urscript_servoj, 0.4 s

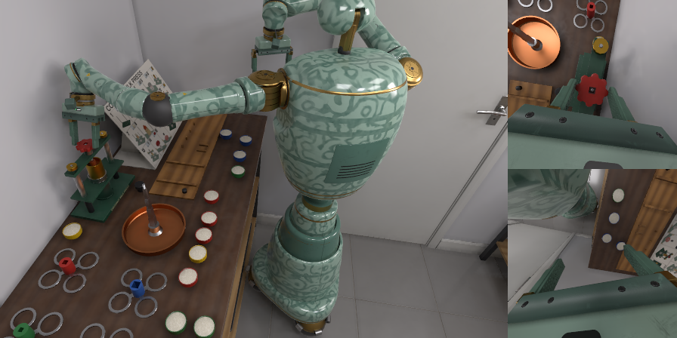R joints 132 -17 -85 87 -88 105 -109, 236 158 374, 0 -1 -100, 0 100 -1, 110. L joints 96 104 -84 64 113 -132 -22, 134 794 245, -36 18 -91, 44 90 -1, 58. Torso joints 377. Base. Camera -792 538 892, 71 -23 -67, -28 -96 4
servoj([2.3043, -0.2900, -1.4759, 1.5172, -1.5289, 1.8403, -1.9054]) # right
rq_move(0) # right
servoj([1.6672, 1.8092, -1.4722, 1.1198, 1.9789, -2.3053, -0.3778]) # left
rq_move(120) # left
set_torso([0.377])
set_base([0.000, 0.000, 0.0000])

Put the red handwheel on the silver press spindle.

servoj([1.6647, 1.8102, -1.4849, 1.1213, 1.9758, -2.2863, -0.3833]) # left
rq_move(143) # left
set_base([0.000, 0.000, 0.0001])
